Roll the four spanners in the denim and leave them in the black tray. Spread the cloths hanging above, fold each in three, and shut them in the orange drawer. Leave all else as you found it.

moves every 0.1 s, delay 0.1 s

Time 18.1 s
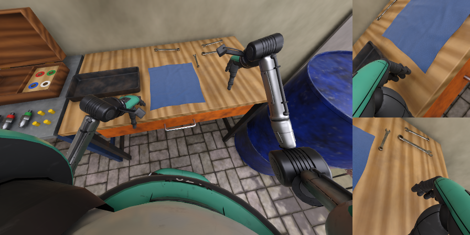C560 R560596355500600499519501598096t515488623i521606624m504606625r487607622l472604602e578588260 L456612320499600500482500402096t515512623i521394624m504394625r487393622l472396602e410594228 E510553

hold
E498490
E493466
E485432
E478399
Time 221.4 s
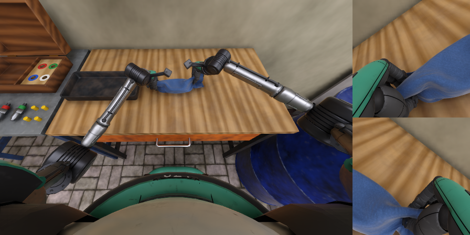C562 R523614366486599502487496599000t514536624i517550625m505548626r488550621l473549610e595565281 L474618360510599504506504400000t515457621i520442625m504446623r487447622l472445609e424593265 E500554

Li498519492m500506497r500502499l500502500
Lt503478489m500506498r500502499
Lt504478489i497519492
Ll500501500
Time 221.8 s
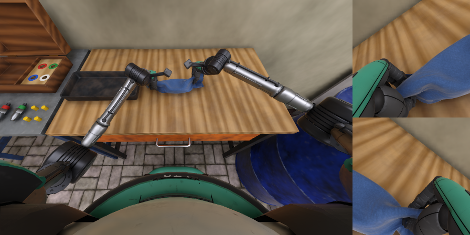C562 R523613366486599502487496599000t514536624i517550625m505548626r488550621l473549610e595565282 L474618360510599504506504400000t512455620i517443625m504447623r487449621l472447609e424593265 E500554

Lm500506497
Lt507477489i503521492r500501500
Ll500501500
hold
R500499500t504529487i502481492m500492495r500499499 L499502500t507476488m501507497r500501500
R500498500t505533484i501479490m500491494r500498499 L499501500i503522491l501501500
R500497500t505534484 L499499500
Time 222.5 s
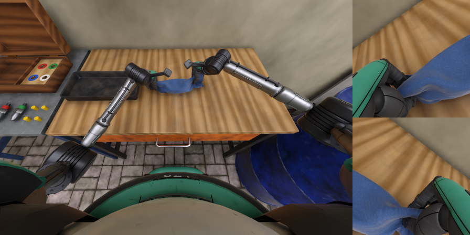C562 R523613366486599502487496599000t515536624i518550625m505548626r488550620l473549610e595565282 L474618360510599504506504400000t512455621i517443626m503448624r487451621l472449609e424593265 E500554

R500495500 L499497499
R500494499 L499494499500500499500r500501500l500501500
R500493499m501491495 L500492500t505483493i502518494m501505498
R500492498 L500491500t504491497i503513496m501503499
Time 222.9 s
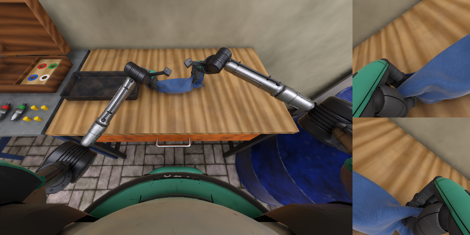C562 R523612366486599502487496599000t516537624i522550626m503547625r488549620l473549610e595564281 L474617359510599504506503400000t512455621i518443626m503448624r487452621l473450609e423593265 E500554

R500491498t504533484 L500491500
R500491498 L500491500r500501500l500501500
R500492499 L500490500
R500492498 L500490499
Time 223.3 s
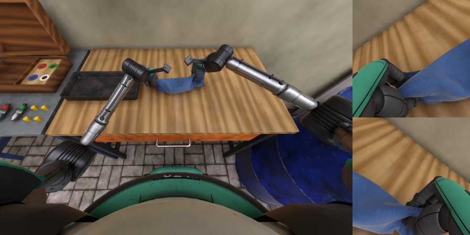C562 R523609365486599502487496599000t516538624i522550626m502547625r488548620l473549610e596564281 L474613359511599504506503400000t515456622i522444627m504448625r487452621l472451609e423592266 E500554

R500492498 L500491500
R500492497 L500491500
R500492497 L500492500
R500493498 L500493499
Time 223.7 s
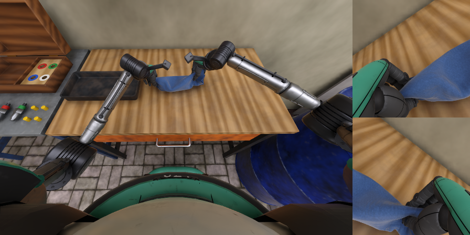C562 R524606364486599502487496599000t516538624i522551626m502547625r488548620l473549610e597563281 L474610359511599504506503400000t515456622i522444626m504448625r487453621l472451609e424591267 E500554

R500494499 L500494499
R500495499 L500495500
hold
hold
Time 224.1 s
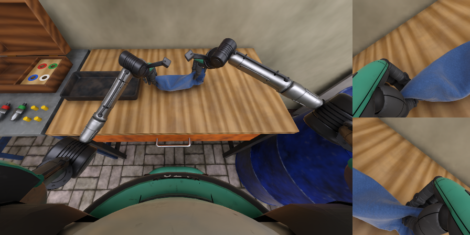C562 R523604364486599502487496599000t516538624i522551626m502547625r488548620l473549610e597562281 L474608359511599504506503400000t515456622i522445626m504448625r487453621l472451609e424591268 E500554

hold
Rm503491496
hold
L500498499
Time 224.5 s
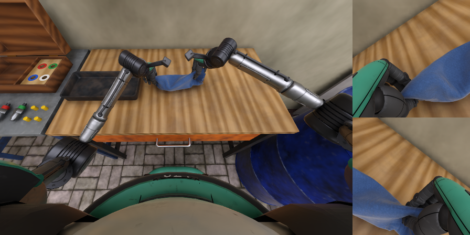C562 R524604364486599502487496599000t516538624i522551626m502547625r488548620l473549610e597562281 L474607359511599504506503400000t515456622i522445626m504448625r487453621l472451609e424591268 E500554

hold
hold
hold
hold
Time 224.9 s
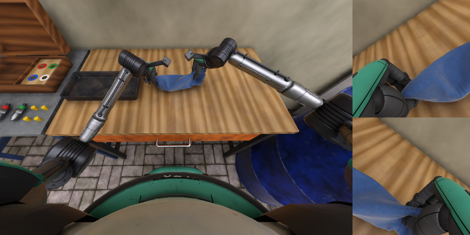C562 R524604364486599502487496599000t516538624i522551626m502546625r488548620l473549610e597562281 L474607359511599504506503400000t515456622i522445626m504448625r487453621l472451609e424591268 E500554

hold
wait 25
R500497499 L499497499
R500494498 L499495498
R499492497 L499492497
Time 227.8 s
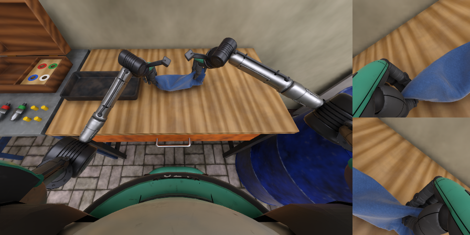C562 R523603363486599502487496599000t516538624i522551626m502546625r488548620l473549610e597562281 L474607359511599504506503400000t515456622i522445626m504448625r487453621l472451609e424591268 E500554

R499491497 L499491497
R498490496 L498490496
R498489496 L497490496
R497489495 L497490495
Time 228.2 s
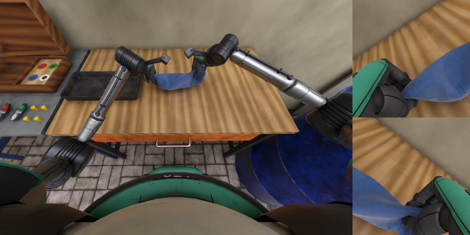C562 R523600362486599503487496599000t516538624i522551626m502546625r488548620l473549610e598561281 L473603358511599504506503400000t515456622i522445626m504448625r487453621l472451609e423591268 E500554

R497490495 L497490495
R496492495 L497491495
R496492495 L496492495
R495492495 L495493495
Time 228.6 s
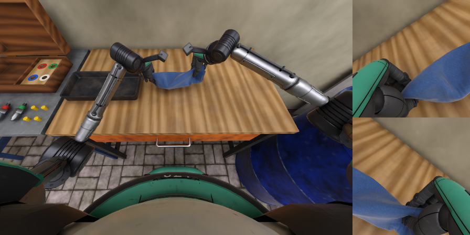C562 R521597360486599503487496599000t516538624i522551626m502546625r488548620l473549610e598560282 L472600356511599504506503400000t515456622i522445626m504448625r487453621l472451609e422590268 E500554

R495493494 L495494494
R494494494 L495494494
R494494494e500496502 L494494494
R493494494 L493495494
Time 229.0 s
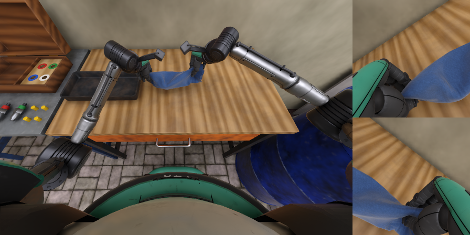C562 R519594358486599503487496599000t516538624i522551626m502546625r488548620l473549610e597560282 L470597354511599504506504400000t515456622i522445626m504448625r487453621l472451609e420590267 E500554

R493494494 L492495494
R492496493 L492496494
R493496494 L493497494
R494497495 L495497495
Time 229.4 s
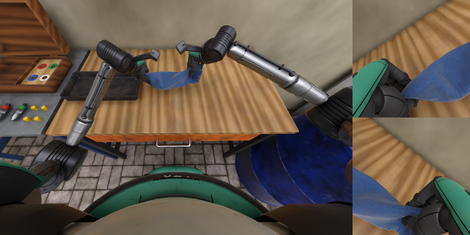C562 R516593356486599503487496599000t516538624i522551626m502546625r488548620l473549610e597559283 L467596351511599504506503400000t515456622i522445626m504448625r487453621l472451609e418590265 E500554

R495498496 L496498496
L497499498
hold
hold
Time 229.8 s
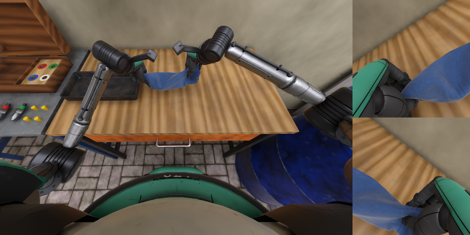C562 R515593355486599503487496599000t516538624i522551626m502546625r488548620l473549610e596560284 L465596350511599504506503400000t515456622i522445626m504448625r487453621l472451609e417590264 E500554

hold
hold
hold
hold
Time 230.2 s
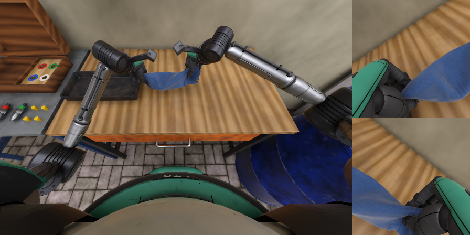C562 R515593355486599502487496599000t516538624i522551626m502546625r488548620l473549610e596560284 L465596350510599504506503400000t515456622i522445626m504448625r487453621l472451609e417590264 E500554

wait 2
L500499499
B500501500
B500503500
B500505500
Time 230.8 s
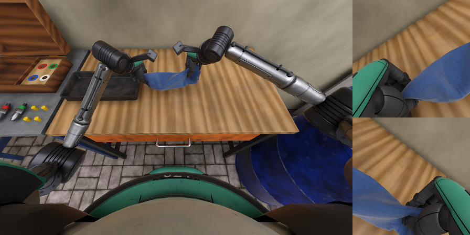C562 R515593355486599502487496599000t516538624i522551626m502546625r488548620l473549610e596560284 L465596350510599504506503400000t515456622i522445626m504448625r487453621l472451609e417590264 E500554

B500506500
B500507500
B500508500
B500509500
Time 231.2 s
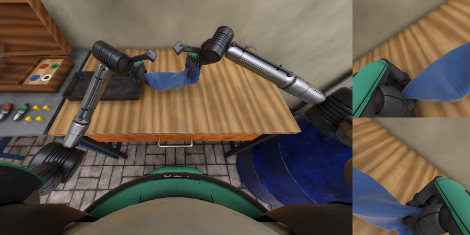C562 R515593355486599502487496599000t516538624i522551626m502546625r488548620l473549610e596560284 L465596350510599504506503400000t515456622i522445626m504448625r487453621l472451609e417590264 E500554

B500510500
B500510500
B500511500
B500511500
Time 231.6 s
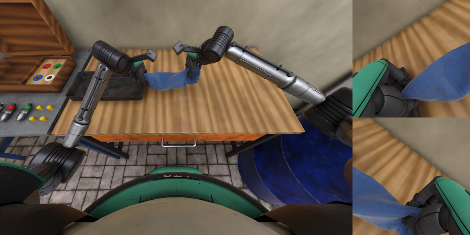C562 R515593355486599502487496599000t516538624i522551626m502546625r488548620l473549610e597560284 L465596350511599504506503400000t515456622i522445626m504448625r487453621l472451609e417590264 E500554

B500511500
B500509500
B500509500
B500508500
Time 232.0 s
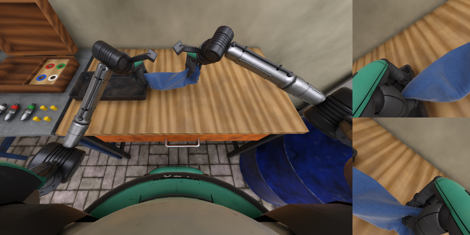C562 R515593355486599502487496599000t516538624i522551626m502546625r488548620l473549610e597560284 L465596350511599504506503400000t515456622i522445626m504448625r487453621l472451609e417590264 E500554

B500507500
B500505500
B500504500
hold
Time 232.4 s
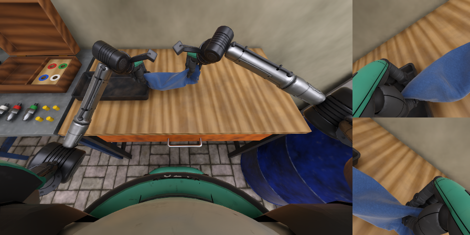C562 R515593355486599502487496599000t516538624i522551626m502546625r488548620l473549610e596560284 L465596350511599504506503400000t515456622i522445626m504448625r487453621l472451609e417590264 E500554

hold
B500501500
B500503500
B500505500
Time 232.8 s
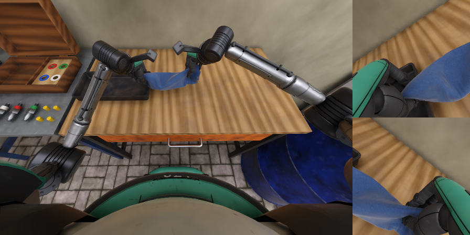C562 R515593355486599502487496599000t516538624i522551626m502546625r488548620l473549610e596560284 L465596350510599504506503400000t515456622i522445626m504448625r487453621l472451609e416590264 E500554

B500506500
B500507500
B500508500
B500509500
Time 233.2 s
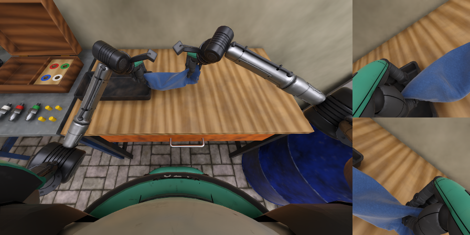C562 R515593355486599502487496599000t516538624i522551626m502546625r488548620l473549610e596560284 L465596350511599504506503400000t515456622i522445626m504448625r487453621l472451609e417590264 E500554

B500510500
B500511500
B500511500
B500510500
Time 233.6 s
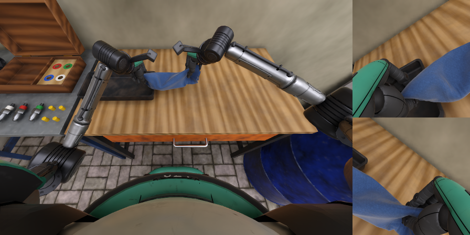C562 R515593355486599502487496599000t516538624i522551626m502546625r488548620l473549610e596560284 L465596350510599504506503400000t515456622i522445626m504448625r487453621l472451609e417590264 E500554

B500510500
B500510500
B500509500
B500508500
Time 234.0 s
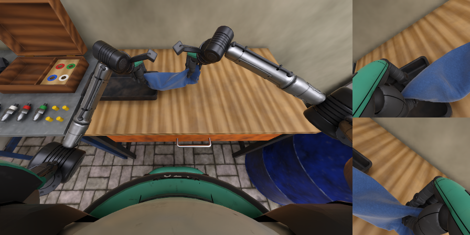C562 R515593355486599502487496599000t516538624i522551626m502546625r488548620l473549610e596560284 L465596350510599504506503400000t515456622i522445626m504448625r487453621l472451609e417590264 E500554

B500507500
B500506500
B500504500
hold
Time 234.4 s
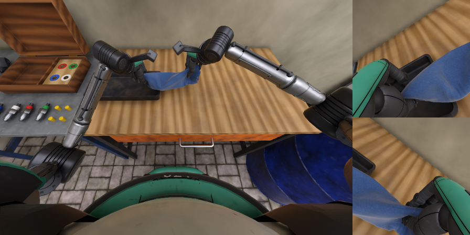C562 R515593355486599502487496599000t516538624i522551626m502546625r488548620l473549610e596560284 L465596350511599504506503400000t515456622i522445626m504448625r487453621l472451609e417590264 E500554

hold
B500501500
B500503500
B500505500
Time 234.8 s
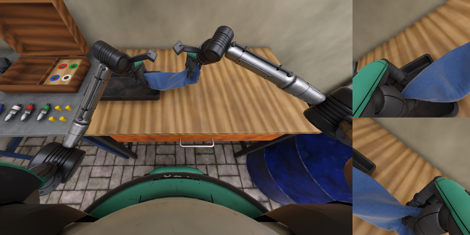C562 R514593355486599502487496599000t516538624i522551626m502546625r488548620l473549610e596560284 L465596350510599504506503400000t515456622i522445626m504448625r487453621l472451609e416590264 E500554

B500506500
B500507500
B500508500
B500509500
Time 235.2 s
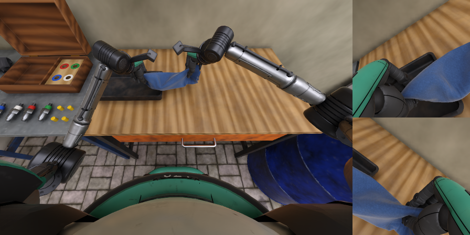C562 R515593355486599502487496599000t516538624i522551626m502546625r488548620l473549610e596560284 L465596350511599504506503400000t515456622i522445626m504448625r487453621l472451609e417590264 E500554

B500510500
B500511500
B500511500
B500510500
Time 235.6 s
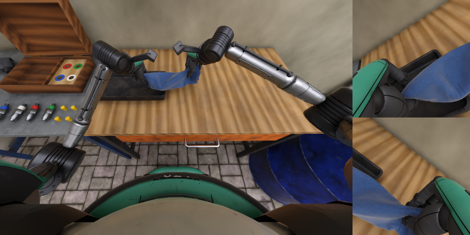C562 R515593355486599502487496599000t516538624i522551626m502546625r488548620l473549610e596560284 L465596350510599504506503400000t515456622i522445626m504448625r487453621l472451609e417590264 E500554

B500510500
B500510500
B500509500
B500508500
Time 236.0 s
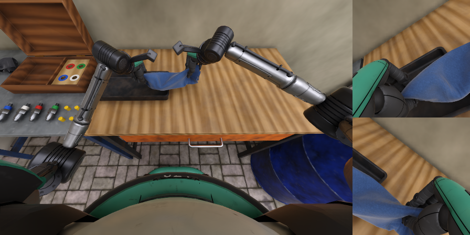C562 R515593355486599502487496599000t516538624i522551626m502546625r488548620l473549610e596560284 L465596350510599504506503400000t515456622i522445626m504448625r487453621l472451609e417590264 E500554

B500507500
B500506500
hold
B500502500
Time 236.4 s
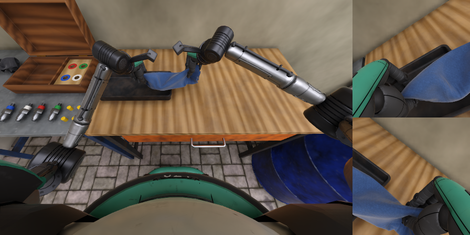C562 R515593355486599502487496599000t516538624i522551626m502546625r488548620l473549610e596560284 L465596350511599504506503400000t515456622i522445626m504448625r487453621l472451609e417590264 E500554

hold
B500502500
B500502500
B500504500
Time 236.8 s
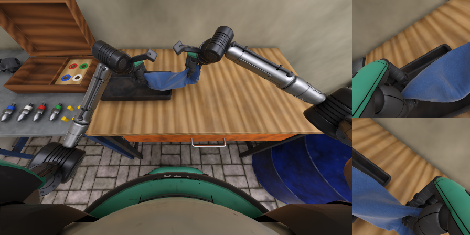C562 R515593355486599502487496599000t516538624i522551626m502546625r488548620l473549610e596560284 L465596350510599504506503400000t515456622i522445626m504448625r487453621l472451609e417590264 E500554

B500506500
B500508500
B500508500
B500509500
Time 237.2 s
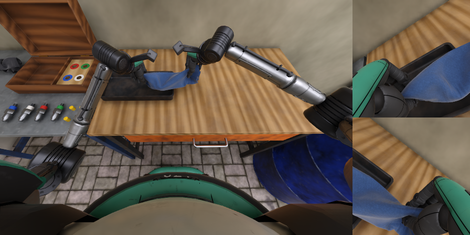C562 R515593355486599502487496599000t516538624i522551626m502546625r488548620l473549610e596560284 L465596350510599504506503400000t515456622i522445626m504448625r487453621l472451609e417590264 E500554

B500510500
B500511499
B500511500
B500510500
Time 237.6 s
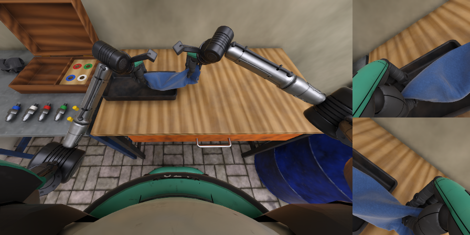C562 R515593355486599502487496599000t516538624i522551626m502546625r488548620l473549610e596560284 L465596350510599504506503400000t515456622i522445626m504448625r487453621l472451609e417590264 E500554

B500510500
B500510500
B500509500
B500508500
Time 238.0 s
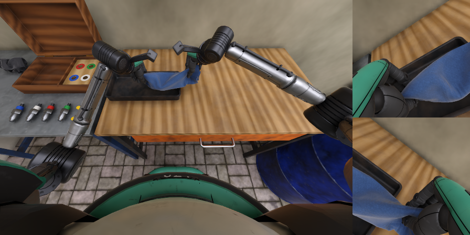C562 R515593355486599502487496599000t516538624i522551626m502546625r488548620l473549610e596560284 L465596350510599504506503400000t515456622i522445626m504448625r487453621l472451609e417590264 E500554

B500507500
B500506500
B500504500
hold
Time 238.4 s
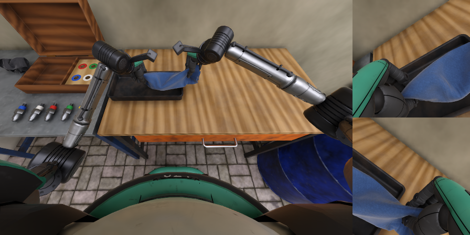C562 R515593355486599502487496599000t516538624i522551626m502546625r488548620l473549610e596560284 L465596350511599504506503400000t515456622i522445626m504448625r487453621l472451609e417590264 E500554

hold
B500501500
B500503500
B500504500
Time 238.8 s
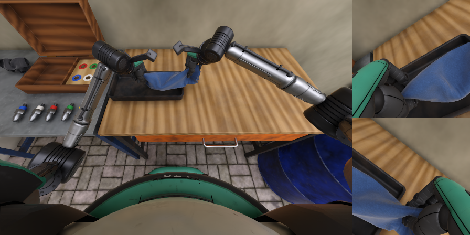C562 R514593355486599502487496599000t516538624i522551626m502546625r488548620l473549610e596560284 L465596350510599504506503400000t515456622i522445626m504448625r487453621l472451609e416590264 E500554

B500506500
B500507500
B500509500
B500509500
